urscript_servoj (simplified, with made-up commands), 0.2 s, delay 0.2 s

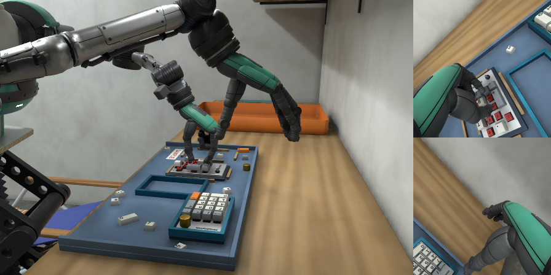R joints 79 54 -60 97 -122 77 -142, 605 -249 196, 0 0 -100, 100 0 0, 96, tips 15 -12 123, 21 106 124, 4 106 125, -13 107 122, -28 104 102. L joints 87 34 -93 103 52 -68 63, 519 33 58, -11 3 -99, -97 23 11, 14, tips 15 -26 125, 15 -65 124, 7 -44 74, -10 -40 66, -21 -39 60. Torso joints 235. Base. Camera 498 -825 347, 4 96 -27, 100 -5 -1
right: servoj([1.3772, 0.9352, -1.0385, 1.6921, -2.1370, 1.3414, -2.4713])
right: rq_move(0)
right: set_thumb([0.015, -0.012, 0.123])
right: set_index([0.021, 0.106, 0.124])
right: set_middle([0.004, 0.106, 0.125])
right: set_ring([-0.013, 0.107, 0.122])
right: set_little([-0.028, 0.104, 0.102])
left: servoj([1.5259, 0.6002, -1.6190, 1.8020, 0.9163, -1.1860, 1.0994])
left: rq_move(218)
left: set_thumb([0.015, -0.026, 0.125])
left: set_index([0.015, -0.065, 0.124])
left: set_middle([0.007, -0.044, 0.074])
left: set_ring([-0.010, -0.040, 0.066])
left: set_little([-0.021, -0.039, 0.060])
set_torso([0.235])
set_base([0.000, 0.000, 0.0000])

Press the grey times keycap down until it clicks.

right: servoj([1.3786, 0.9317, -1.0389, 1.6859, -2.1367, 1.3412, -2.4743])
left: servoj([1.5123, 0.5937, -1.6282, 1.7897, 0.9094, -1.1774, 1.0990])
left: rq_move(212)
left: set_thumb([0.015, -0.025, 0.125])
left: set_index([0.015, -0.070, 0.126])
left: set_little([-0.021, -0.040, 0.060])
